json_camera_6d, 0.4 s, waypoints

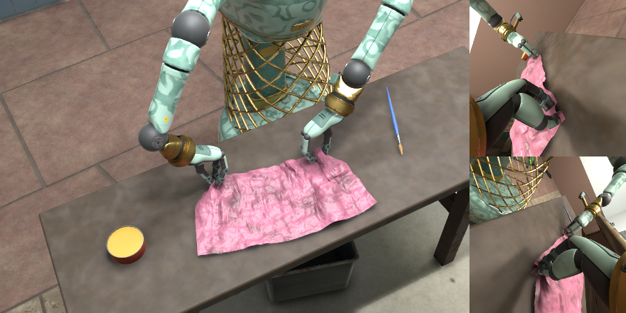R -44 49 1219, 18 75 64, 90 -39 21, 0, tips 13 31 105, 18 41 105, 4 40 105. L 183 -6 1255, 13 77 63, 88 -38 28, 17, tips 12 -21 104, 17 -52 105, 3 -51 105. Camera 1432, -7 -65 -76
{"right": {"position": [-0.044, 0.049, 1.219], "rotation": [-0.405, -0.539, 0.738, 0.897, -0.390, 0.207], "gripper": 0.000, "thumb": [0.013, 0.031, 0.105], "index": [0.018, 0.041, 0.105], "middle": [0.004, 0.040, 0.105]}, "left": {"position": [0.183, -0.006, 1.255], "rotation": [-0.453, -0.519, 0.725, 0.882, -0.377, 0.281], "gripper": 0.017, "thumb": [0.012, -0.021, 0.104], "index": [0.017, -0.052, 0.105], "middle": [0.003, -0.051, 0.105]}}

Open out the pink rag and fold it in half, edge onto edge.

{"right": {"position": [-0.044, 0.049, 1.219], "rotation": [-0.405, -0.539, 0.738, 0.897, -0.391, 0.207], "gripper": 0.000, "thumb": [0.018, 0.069, 0.083], "index": [0.015, 0.017, 0.092], "middle": [0.004, 0.028, 0.098]}, "left": {"position": [0.178, -0.003, 1.254], "rotation": [-0.454, -0.520, 0.724, 0.882, -0.378, 0.281], "gripper": 0.000, "thumb": [0.013, -0.029, 0.105], "index": [0.017, -0.044, 0.105], "middle": [0.003, -0.043, 0.105]}}
